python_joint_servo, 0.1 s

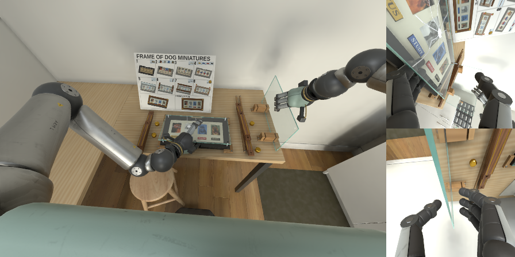R joints 107 65 -111 107 -60 -15 39, 619 -373 175, 50 0 -87, 1 100 0, 35, tips 0 -27 145, 23 25 147, 0 25 147, -23 25 147. L joints 82 27 -146 125 63 -57 -120, 496 13 92, 78 -45 -42, 37 -20 91, 100, tips 0 59 145, 23 -58 147, 0 -58 147, -23 -58 147. Torso joints 710. Base. Head 4 54. Camera 127 4 646, 58 4 -82, 7 -100 0
right.servo_j([1.862, 1.142, -1.933, 1.861, -1.043, -0.254, 0.674])
right.gripper.move(0.035)
right.move_thumb(0.000, -0.027, 0.145)
right.move_index(0.023, 0.025, 0.147)
right.move_middle(0.000, 0.025, 0.147)
right.move_ring(-0.023, 0.025, 0.147)
left.servo_j([1.425, 0.477, -2.554, 2.186, 1.097, -0.987, -2.087])
left.gripper.move(0.100)
left.move_thumb(0.000, 0.059, 0.145)
left.move_index(0.023, -0.058, 0.147)
left.move_middle(0.000, -0.058, 0.147)
left.move_ring(-0.023, -0.058, 0.147)
torso.move(0.710)
base.move(0.000, 0.000, 0.000)
head.move(0.070, 0.951)

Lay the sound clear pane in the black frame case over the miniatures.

right.servo_j([1.861, 1.142, -1.934, 1.860, -1.042, -0.254, 0.673])
right.move_ring(-0.023, 0.025, 0.146)
left.servo_j([1.391, 0.498, -2.544, 2.157, 1.154, -0.927, -2.149])
left.move_thumb(0.000, 0.060, 0.145)
left.move_index(0.023, -0.056, 0.147)
head.move(0.068, 0.950)
